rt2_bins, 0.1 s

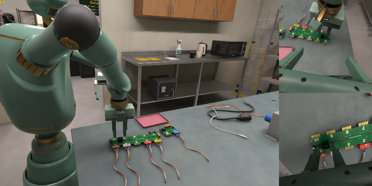R 337 -320 51, 0 -1 -100, 100 -7 0, 29. L 325 -170 158, -3 -71 -71, -100 4 -1, 110. Camera 226 -917 447, 28 90 -34, 96 -29 3

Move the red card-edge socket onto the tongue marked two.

0 128 128 124 128 128 128 187 128 128 128 128 128 128 1
